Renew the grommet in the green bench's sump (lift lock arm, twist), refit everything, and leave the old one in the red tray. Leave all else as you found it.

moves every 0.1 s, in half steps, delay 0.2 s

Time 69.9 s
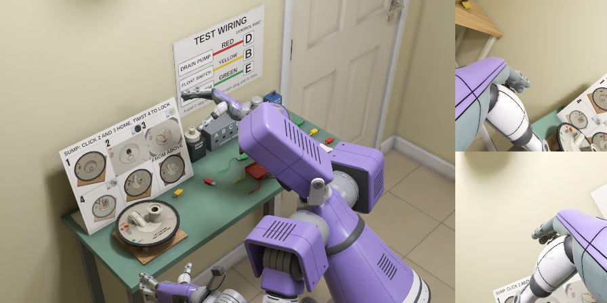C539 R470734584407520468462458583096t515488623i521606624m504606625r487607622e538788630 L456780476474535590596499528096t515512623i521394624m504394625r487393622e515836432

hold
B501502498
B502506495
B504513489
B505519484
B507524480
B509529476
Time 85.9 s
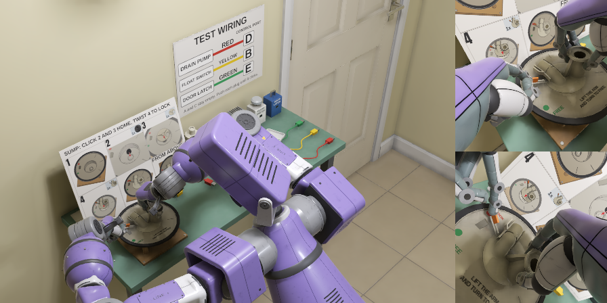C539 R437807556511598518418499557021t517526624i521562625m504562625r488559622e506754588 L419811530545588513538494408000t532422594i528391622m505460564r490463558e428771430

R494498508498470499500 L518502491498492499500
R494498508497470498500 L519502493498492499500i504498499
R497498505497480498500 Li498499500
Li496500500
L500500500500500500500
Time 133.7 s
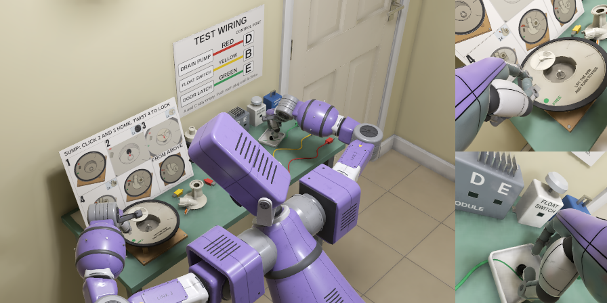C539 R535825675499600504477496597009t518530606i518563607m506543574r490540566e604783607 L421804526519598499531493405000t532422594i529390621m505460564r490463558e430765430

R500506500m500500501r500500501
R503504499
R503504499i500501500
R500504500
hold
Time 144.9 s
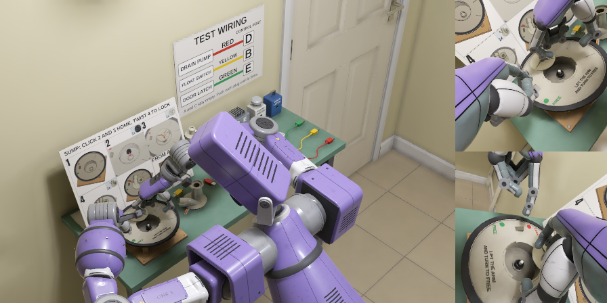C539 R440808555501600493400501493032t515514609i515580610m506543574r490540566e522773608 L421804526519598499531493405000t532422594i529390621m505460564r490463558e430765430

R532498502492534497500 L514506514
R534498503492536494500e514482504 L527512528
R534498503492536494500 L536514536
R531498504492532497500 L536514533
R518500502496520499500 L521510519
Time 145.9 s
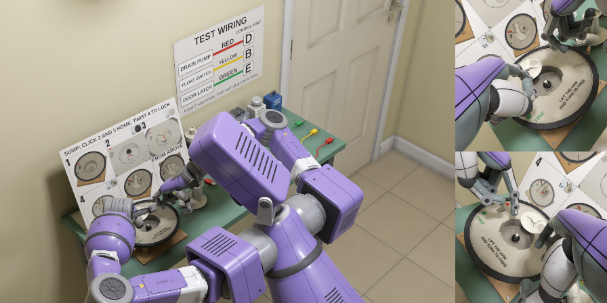C539 R452807555499598481407506537033t515513609i515580610m506543574r490540566e527770610 L429807533519598499531493405000t532422594i529390621m505460564r490463558e430754436

Rt539525502i502529504m498511531r500500518
Rt552547490i504546498m497554550r497523546
Rt540563473i508548489m498597528r493574547
Rt509565464i508530487m500597494r493600513
Rt489547471i507513490r496579485
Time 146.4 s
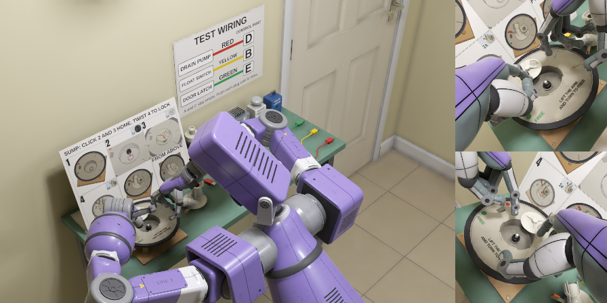C539 R452807555499598481407506537039t570556603i519627610m503594626r487564614e527770610 L429807533519598499531493405000t532422594i529390621m505460564r490463558e430755436

Ri504505495m501513491r500528487
Rt489505500i503499501m500492507r500504497
Rt493494510i503488511m500449522r501477514
Rt490485516i503480515m501405498r504425509
Rt482481516i502479515m501407456r507403470
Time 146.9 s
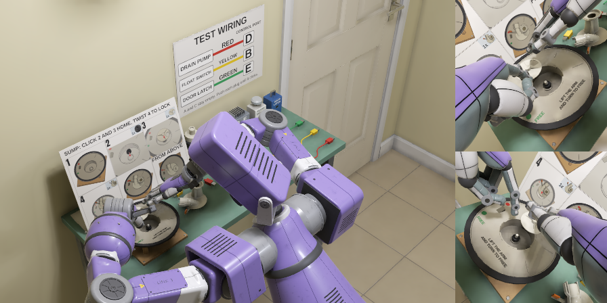C539 R452807555499598481407506537019t557600579i527636604m504633618r483633608e527770610 L429807533519598499531493405000t532422594i529390621m505460564r490463558e430755436

Rt478484510i501486508m501444442r506429444
Rt484490505i500492504r503474450
Rt493496501i500493503
Rt499498500m500500493r500500494
R500504500t500498500m500501495r500501495 L502502501
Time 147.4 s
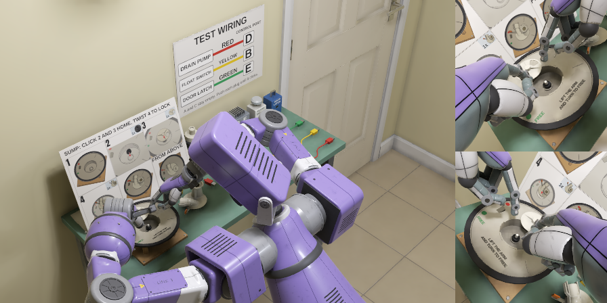C539 R452807555499598481407506537000t533580595i529613620m506539569r490537564e527770610 L429807533519598499531493405000t532422594i529390621m505460564r490463558e430755436

R496518495 L507518504
R492534490t500499500 L512534508
R492540487 L513540509
R492538490 L512536508
R494530494 L508530506
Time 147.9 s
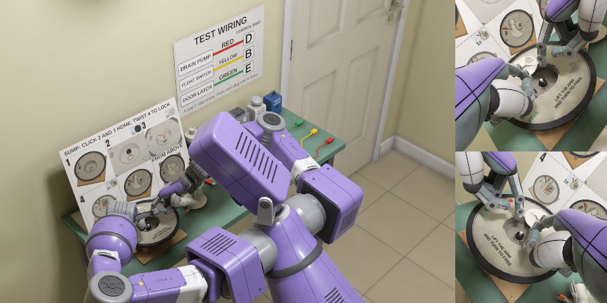C539 R451812554499598481407506537000t533578595i529610621m505540564r490538559e526772610 L431812534519598499531493405000t532422594i529390621m505460564r490463558e429754437

R496522495498500499500 L507522504
R498514496 L503516502
R498512499 L501512503
R498514499 L501512503
R498514499 L502514501
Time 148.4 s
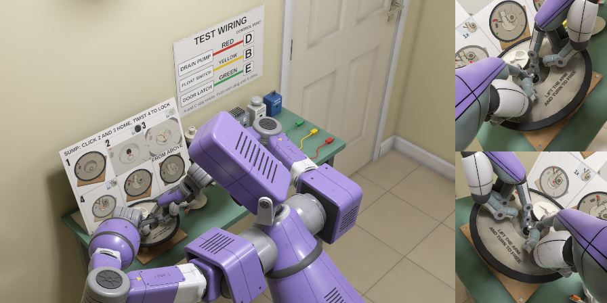C539 R450818552500598481407507537000t533578595i529610621m505540564r490538559e524776609 L433818536519598499531493405000t532422594i529390621m505460564r490463558e428754440

R500516500 L500516500
R500518500 L500518500
Ri501499501 L500516500
Ri501498501
R497508501500498493500 L500510500
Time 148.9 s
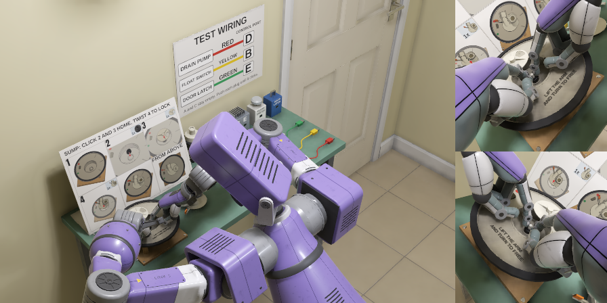C539 R450820552497598481407504538000t533578595i528611621m505540564r490538559e525778609 L433819536518598502531496405000t532422594i528391622m505460564r490463558e427755439

R497502501e493486496 L498504499
R501498503i501497501 L498500496i501499499
R504498505 L494500494i501498499
R506500506 L493502496
R507504504i499498501 L494504494
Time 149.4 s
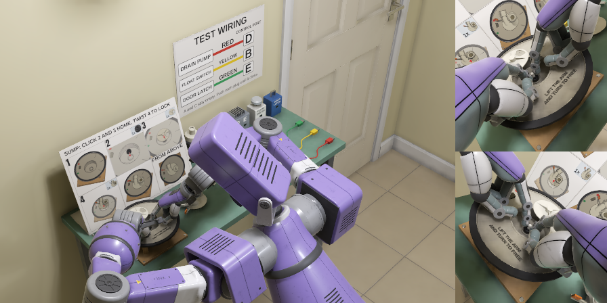C539 R451819553499598482407506537000t533578595i530610621m505540564r490538559e525776609 L432819535518598500531494405000t532422594i529390621m505460564r490463558e428756439

R503506502i499501500 L498504496i499501501
R500506500 L498504499
R497506498i499501499 L501504503i499502501
R495502497 L504504505
R497500498 Li499501500
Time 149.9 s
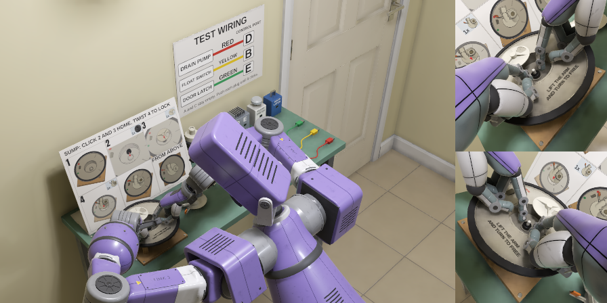C539 R451820553500598481407507537000t533578595i529609622m505540564r490538559e525777610 L431820535518598499531494405000t532422594i529390621m505460564r490463558e428756438

Ri501501500
R498498499 L503504499
R498496499 L503502499
R498496499i502502499 L500500500
R500494500 L500498500i501500500
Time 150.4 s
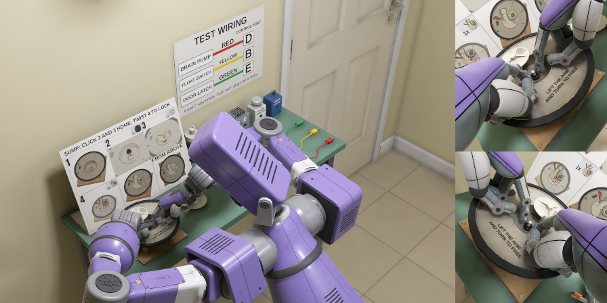C539 R451820553500598481407507537000t533578595i527608622m505540564r490538559e525777610 L432820535518598500531494405000t532422594i528390621m505460564r490463558e428756439

Ri503503499 Li501500500
hold
Ri501500500
Ri499499500
R500500500 L500498500
R501492503 L498490499
R504480505 L495480497
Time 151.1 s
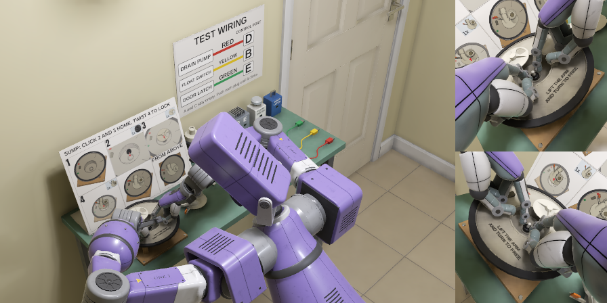C539 R451819553500598481407507537000t533578595i529610621m505540564r490538559e525776609 L432819535519598499531493405000t532422594i529390621m505460564r490463558e428755439

R502468508 L493470500
R495464511 L489462505
R482468519 L482466517
R471474529 L472474527
R463484538 L465486539
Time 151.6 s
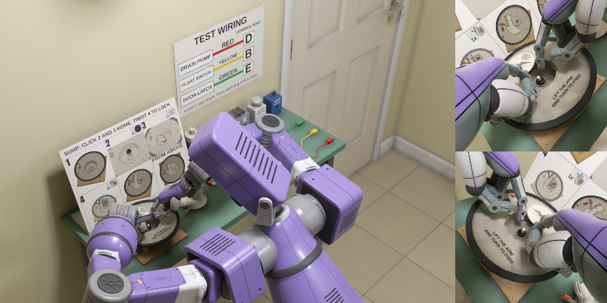C539 R451813554500598481407507537000t533578595i529610621m505540564r490538559e526774610 L430813535519598499531493405000t532422594i529390621m505460564r490463558e428754438

R465492539 L464492541
R476496525 L475496527
R492498509
hold
hold
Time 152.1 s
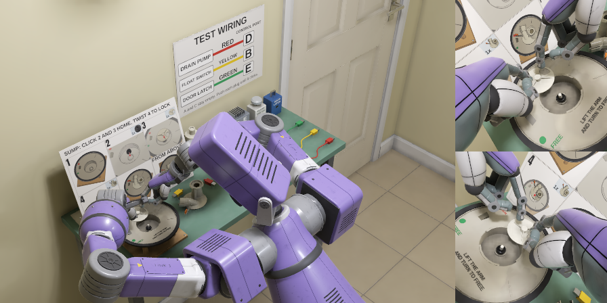C539 R443809563501598481407508537000t533578595i529610621m505540564r490538559e525773609 L422809544519598498531492405000t532422594i529390621m505460564r490463558e427748448

R500510500e503500502 L500510500
R500518500e502502501 L500518500
R500518500 L500518500
R500516500 L500514500
R500514500 L500514500
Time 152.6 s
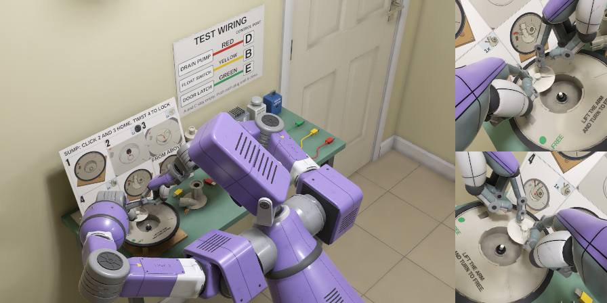C539 R443811563500598481407507537000t533578595i529610621m505540564r490538559e525774609 L422811544519598499531493405000t532422594i529390621m505460564r490463558e426748448

R498510499 L500512500
R495506497 L504506505
R493502493 L507502507
R493502493 L507502507
R493502496 L507502504
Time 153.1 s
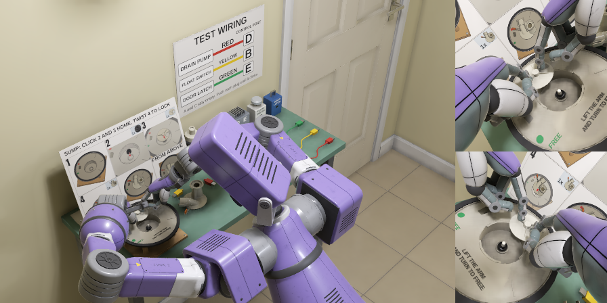C539 R442814562500598481407507537000t533578595i528610621m505540564r490538559e524775609 L423814544519598499531493405000t532422594i529390621m505460564r490463558e426748449

R495502497 L505504503
Ri503501500 Li502498500
hold
Ri504503499 L500504500i503497499
R499500497i505503499 L500500500
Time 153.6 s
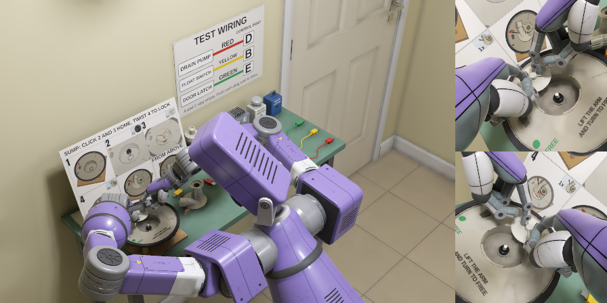C539 R441814562499598482408506538000t533578595i526608622m505540564r490538559e523775609 L424813545518598500531494405000t532422594i527392622m505460564r490463558e426748450

R499496497 L500496500i504497499
R498492499i505503499 L502494501i504497498
R499490497 L502492501
R499490497i505504498 L502490501i504497498
R499488497 L502488501i504496498
